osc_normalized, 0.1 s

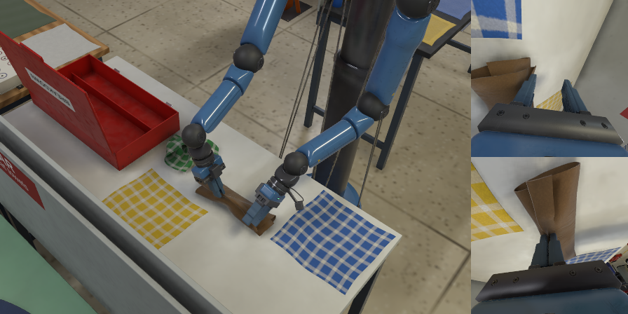R 583 -42 53, -7 41 -91, -100 0 7, 7. L 600 114 59, 75 -11 -65, 66 1 75, 51. Base. Camera 1336 678 1305, -52 -45 -72, -68 74 3

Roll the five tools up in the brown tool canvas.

[0.010, 0.001, -0.001, -0.001, 0.016, 0.005, 0.88, 0.011, -0.001, -0.006, 0.000, 0.000, 0.000, -0.10, 0.000, 0.000, 0.000]
